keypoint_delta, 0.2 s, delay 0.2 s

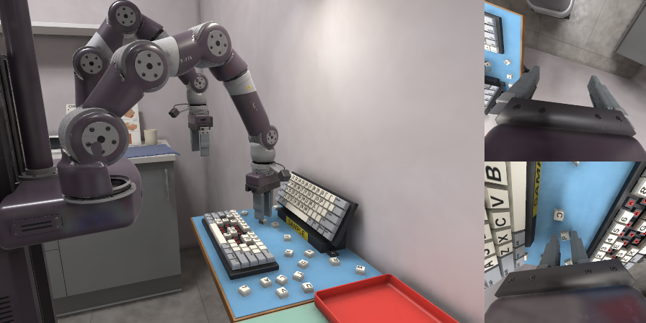R 54 339 815, 0 100 0, -70 0 -71, 24. L -149 192 1032, 0 100 0, -44 0 90, 94. Base. Camera 369, 0 22 98, 100 2 0

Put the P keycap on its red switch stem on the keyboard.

R500514501 L500500500 B500500500
